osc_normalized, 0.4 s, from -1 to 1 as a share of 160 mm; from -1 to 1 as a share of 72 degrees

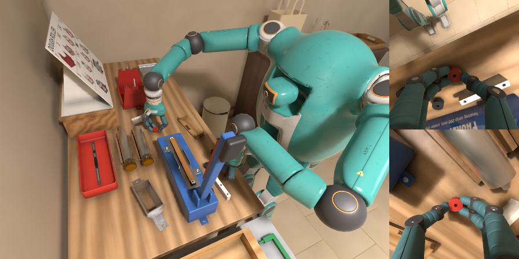R 531 -251 21, 0 0 -100, 72 -70 0, 17, tips 0 -16 145, 12 19 147, -12 16 146. L 352 77 22, 1 0 -100, 46 89 1, 17, tips 0 20 145, 12 -16 146, -12 -13 146. Base. Camera 696 432 654, -34 -66 -67, -91 41 7

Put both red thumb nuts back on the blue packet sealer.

[0.000, 0.000, 0.037, 0.000, 0.000, 0.000, 0.97, 0.000, 0.000, 0.000, 0.000, 0.000, 0.000, 0.000, 0.000, 0.000, 0.000, 0.000, 0.037, 0.000, 0.000, 0.000, 0.98, 0.000, -0.036, -0.015, 0.000, 0.027, -0.007, 0.000, 0.028, -0.012, 0.000, 0.000, 0.000]
